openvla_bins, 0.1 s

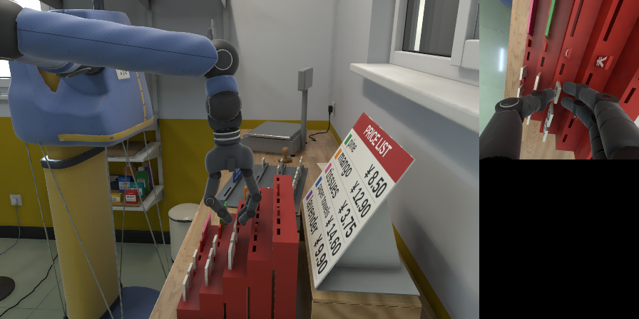R -10 132 946, 10 96 26, 99 -13 9, 12, tips 0 -19 176, 15 16 178, -15 15 178. Base. Camera 586, -1 -95 -30

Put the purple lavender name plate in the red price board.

127 119 134 128 122 126 43 128 129 128 128 128 128 128 128 128 128 128 128
